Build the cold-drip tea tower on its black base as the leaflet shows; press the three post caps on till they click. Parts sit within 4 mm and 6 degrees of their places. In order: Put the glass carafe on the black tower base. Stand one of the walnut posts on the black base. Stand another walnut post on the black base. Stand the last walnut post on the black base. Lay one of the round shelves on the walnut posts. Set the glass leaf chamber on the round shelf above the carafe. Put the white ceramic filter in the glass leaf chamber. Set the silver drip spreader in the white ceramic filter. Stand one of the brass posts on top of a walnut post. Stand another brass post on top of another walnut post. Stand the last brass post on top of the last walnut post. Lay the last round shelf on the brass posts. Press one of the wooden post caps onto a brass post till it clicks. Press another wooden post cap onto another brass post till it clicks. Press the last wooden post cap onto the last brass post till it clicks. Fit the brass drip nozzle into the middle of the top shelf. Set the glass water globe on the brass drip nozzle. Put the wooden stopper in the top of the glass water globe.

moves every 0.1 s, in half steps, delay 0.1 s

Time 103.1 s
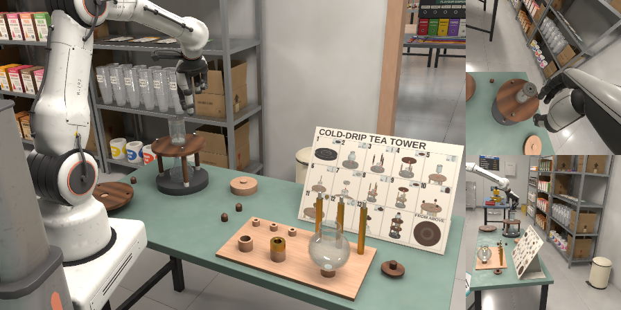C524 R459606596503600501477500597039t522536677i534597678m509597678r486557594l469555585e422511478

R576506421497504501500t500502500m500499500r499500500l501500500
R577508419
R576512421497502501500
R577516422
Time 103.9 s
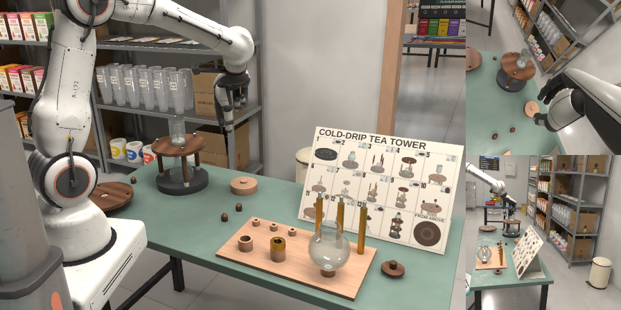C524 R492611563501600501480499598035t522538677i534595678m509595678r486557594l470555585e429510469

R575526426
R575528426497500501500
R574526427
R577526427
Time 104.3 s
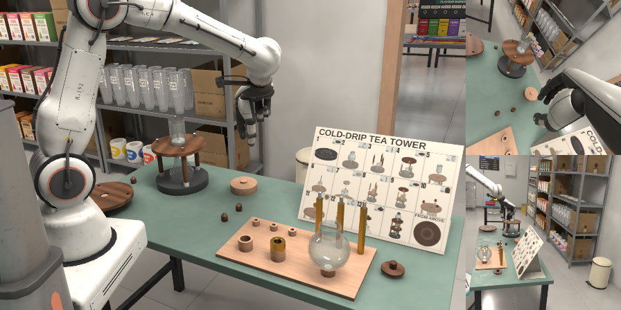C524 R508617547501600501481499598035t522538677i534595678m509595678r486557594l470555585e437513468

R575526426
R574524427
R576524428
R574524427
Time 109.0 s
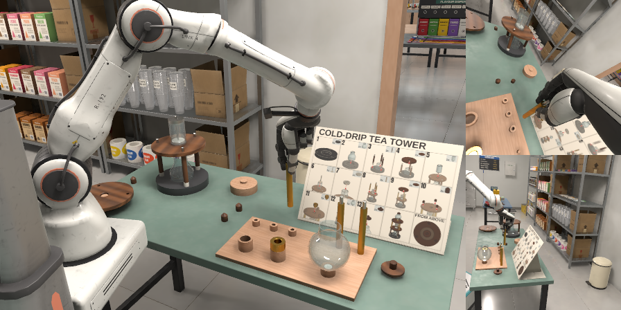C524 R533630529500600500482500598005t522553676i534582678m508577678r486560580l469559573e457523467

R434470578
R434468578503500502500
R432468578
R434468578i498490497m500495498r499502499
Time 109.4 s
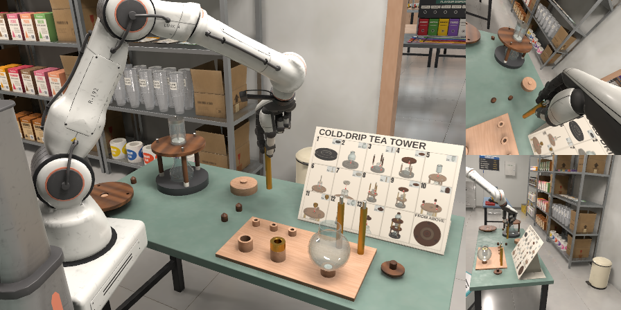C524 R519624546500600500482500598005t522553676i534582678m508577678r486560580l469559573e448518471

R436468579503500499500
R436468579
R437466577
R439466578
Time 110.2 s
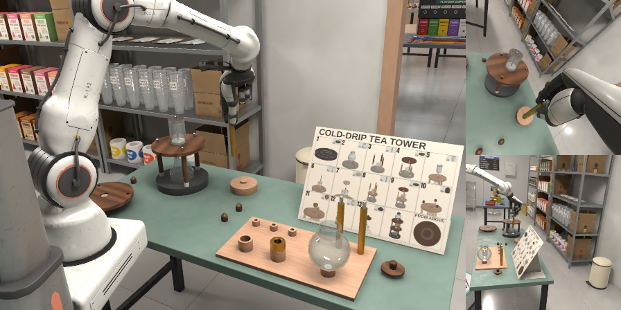C524 R492611581500600501482499598005t522553676i535582678m509578678r485561579l469559572e435515478

R439474582
R439476582504500500500
R438480580
R436484579
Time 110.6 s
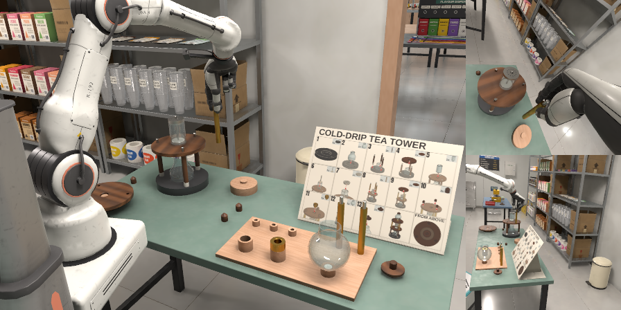C524 R479606600499600502482498598005t522553676i535582678m509578678r485561579l469559572e432516484

R435488580
R436490579
R439492573
R446496566
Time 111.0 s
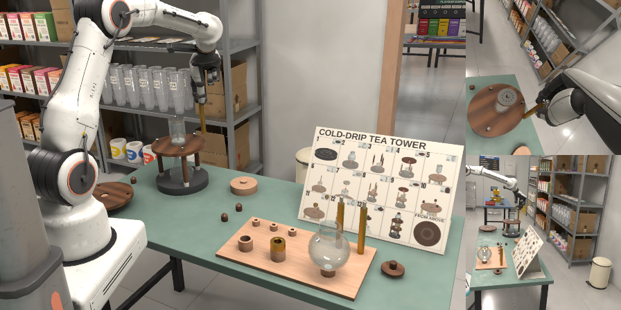C524 R465603617500600502482498598005t522553676i535582678m509578678r485561579l469559572e430520493

R460502549
R476506530
R489504512
hold
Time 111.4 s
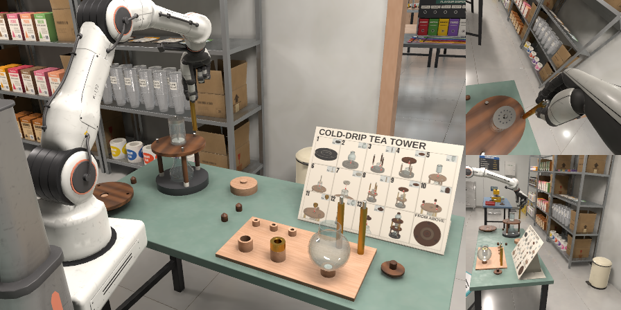C524 R457604627500600502482498598005t522553676i535582678m509578678r485561579l469559573e428524500

hold
hold
R502498497502500501500i497490496
hold
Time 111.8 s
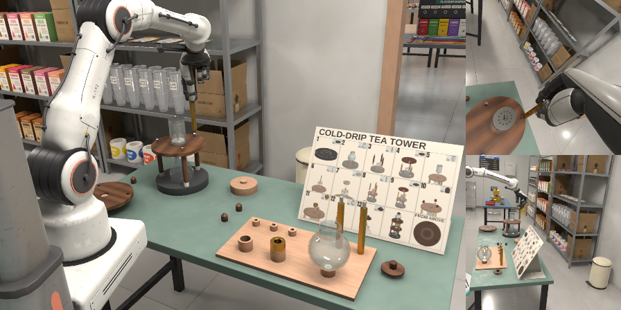C524 R457604627500600503482497598005t522553676i535582678m509578678r485561579l469559572e428523500

R503502495503500502500
R504506493504500505500
R503512495504500505500
R501514498
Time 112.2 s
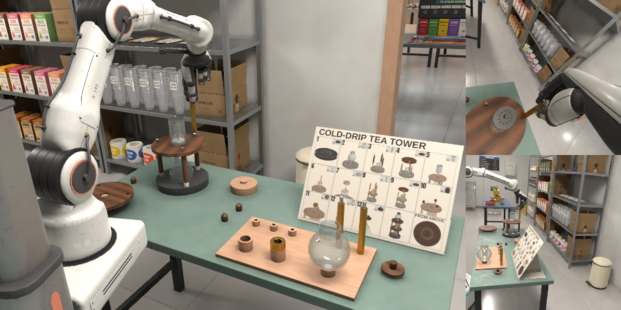C524 R457606627497600506482494598005t521553676i534582678m509578678r485561579l469559572e429523499

R499516497
R499516497
R499520497
R499528497
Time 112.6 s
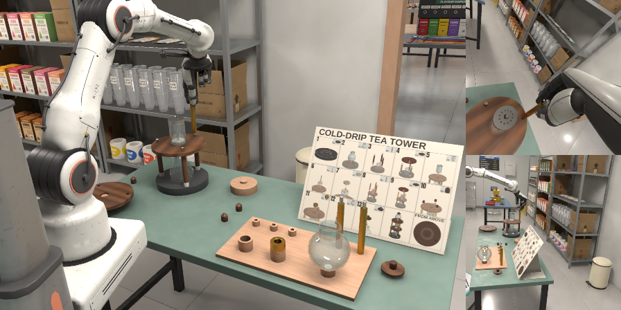C524 R457608627497600507482493598005t521553676i534582678m509577678r485561579l469559572e429523499

Rt502513496i497489496
R500518496
Rt503513496m500499500
hold
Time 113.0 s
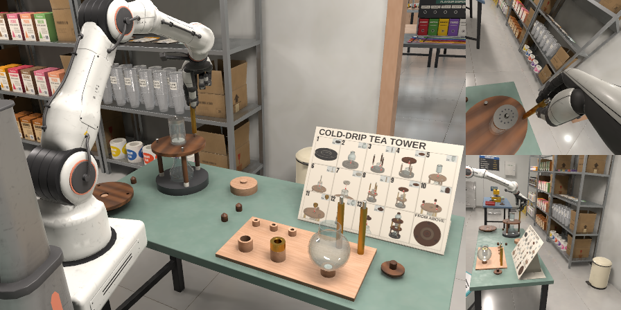C524 R457610627497600507482493598003t521554676i534583678m508575676r485561579l469559572e429524500

hold
R499504495
R499496495
R499490497
R499486497
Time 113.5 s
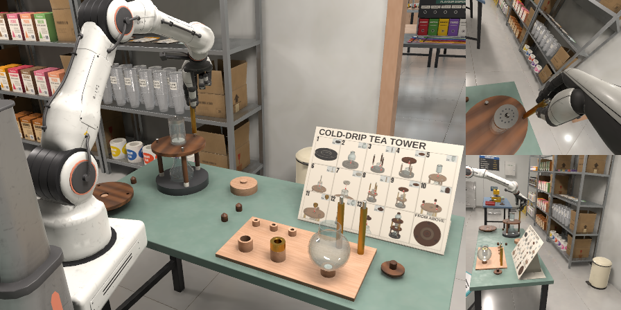C524 R457610627497600506482493598004t521554676i534583678m508575677r485561579l469559573e429524499

R499486497
hold
hold
hold
hold
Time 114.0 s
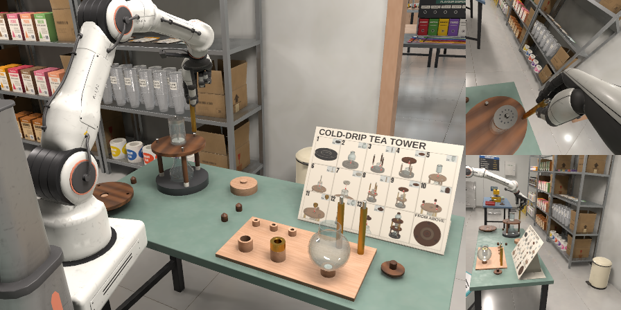C524 R457608627497600506482493598004t521554676i534583678m508575677r485561579l469559572e429523499

Rt504513496m501500500
R502498497
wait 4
R499498497
R499504497
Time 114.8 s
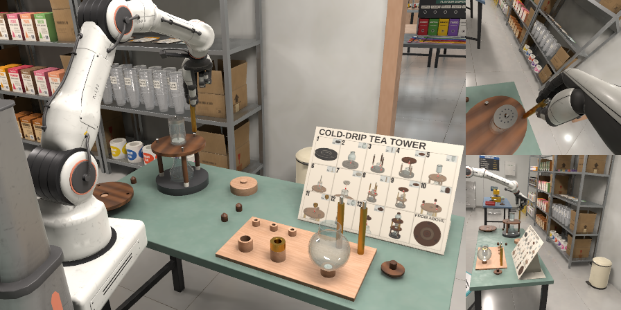C524 R458608627497600506482493598004t521554676i534583678m509575677r485561579l469559572e429523499

R498510499
R498516499
R499516497
R499516497
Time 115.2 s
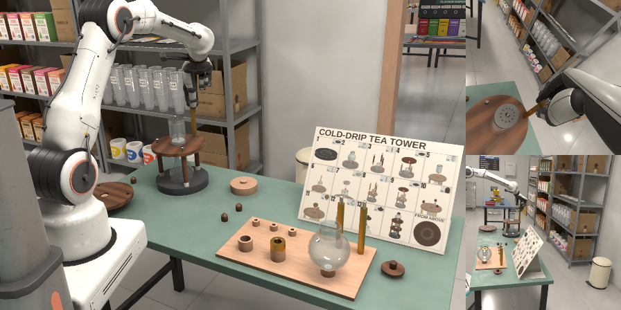C524 R457611627497600506482494598004t521554676i534583678m509575677r485561579l469559573e429524500

R499514497500500500500
Ri497487496m500501501
R501500498
hold
hold
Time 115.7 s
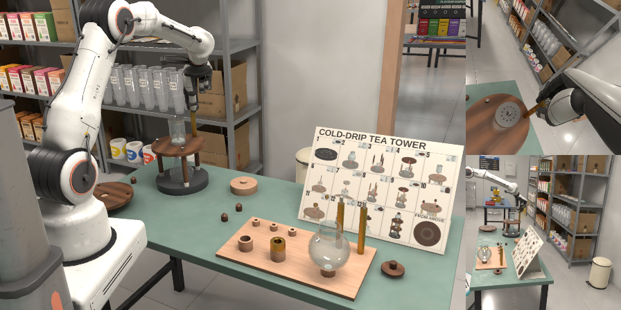C524 R457613627497600506482493598004t521554676i534583679m509575677r485561579l469559572e430524500

Rt503510497i498490497
Rt501503499i499497499
Rt500499500i500501500
Rt500499500i500501500m500502500
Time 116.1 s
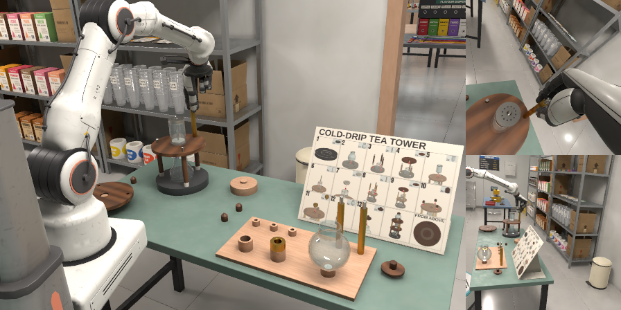C524 R457613627497600506482493598005t522553676i534584679m509575677r485561579l469559572e430524500

Rt500498500i500501500m500503500
R499500497t500498500i499502500m500504500
Rt500494500i499505499m500509500r500499502l500499502
Rt500490500i499509499m500515500l500500504
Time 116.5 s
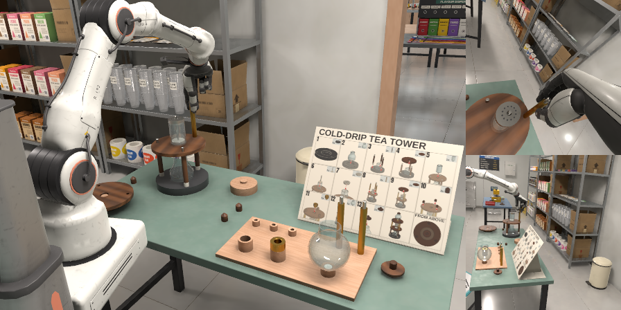C524 R457614626497600506482494598011t521551676i534587679m509579677r485561579l469559573e430524500

Rt500492500i500505499m500512500r500497508l501497507
Ri500501500m500506501r500498505l501499504
Ri500498500r501496506l502497505
Rr501497505l501498504
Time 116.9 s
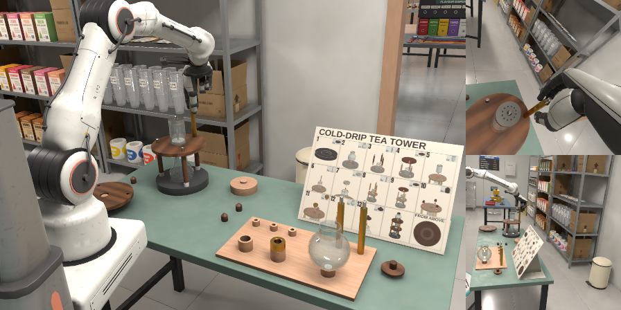C524 R457614626497600506482494598029t521542676i534593678m509592678r486558586l469557579e430524500

Rr500498504
Rr500500503l500500502
Rl501501502
R499494497t500497500i500503500m500503500r500501502
R499478497
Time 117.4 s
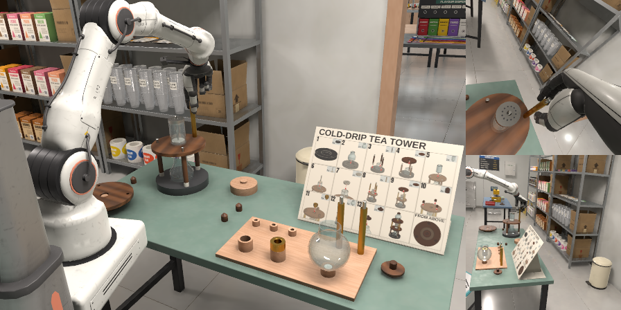C524 R457614626497600506482494598029t521542676i533592678m509592678r486556592l470555584e430524500

R498458499r499501501
R500440500
R502432497
R507436488
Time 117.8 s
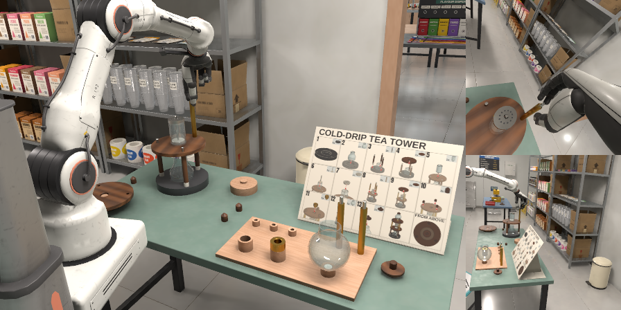C524 R457604627497600506482493598035t521539676i533595678m509595678r486557593l470556585e429523499

R516446477
R534462453
R552474431498500499500
R565484415
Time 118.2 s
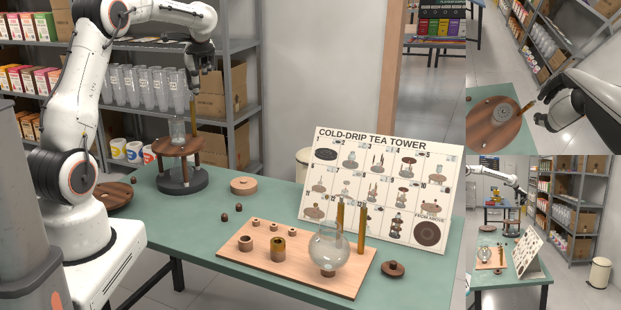C524 R463594619497600506482493598035t521539676i533595678m509595678r486557593l470556585e429520494

R568492410
R569502408
R568506410
R570510411496500500500
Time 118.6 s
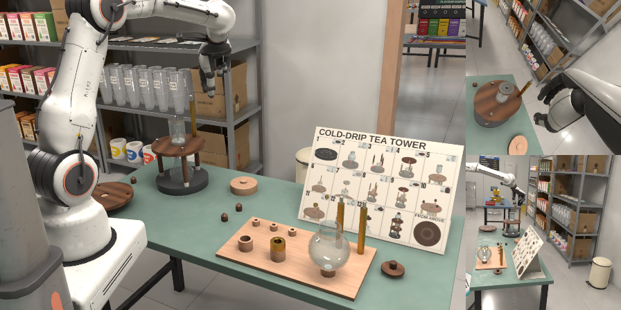C524 R478593600498600506482493598035t521539676i533595678m509595678r486557593l470556585e430515483

R568512410
R569514408
R569514408
R568516410496500500500
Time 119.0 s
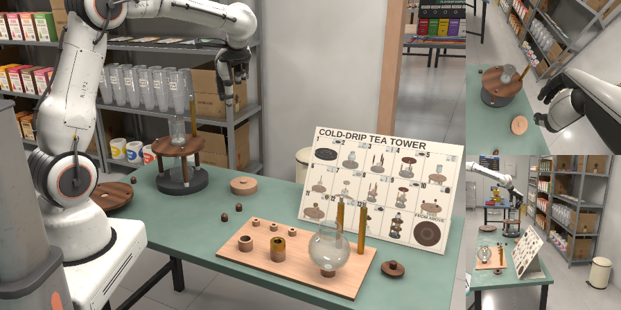C524 R493595581498600506482494598035t521539676i533595678m509595678r486557593l470556585e432513476

R570518411
R569520413
R571524414497500498500
R571528414
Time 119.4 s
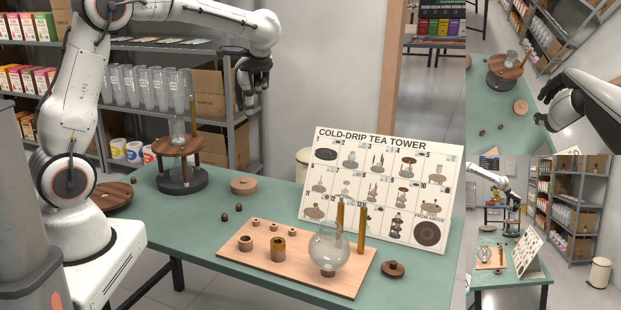C524 R508599563498600505482495598035t521539676i533595678m509595678r486557593l470556585e436513472

R570530415494498499500
R570534418
R570538423
R570540423497500498500
